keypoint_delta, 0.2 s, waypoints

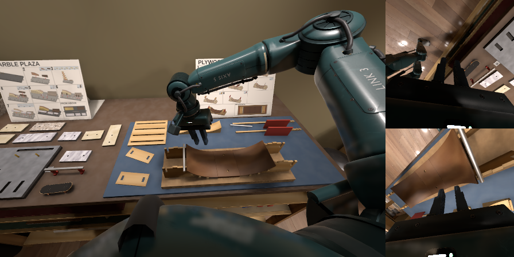R 30 383 323, 30 95 -8, -91 31 26, 23. L -500 365 65, 1 100 0, -44 0 90, 18. Base. Head -15 45. Camera 1377, 0 71 71, 100 0 0

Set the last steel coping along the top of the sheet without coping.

R559513541478506477485501497 L500500500 B500500500
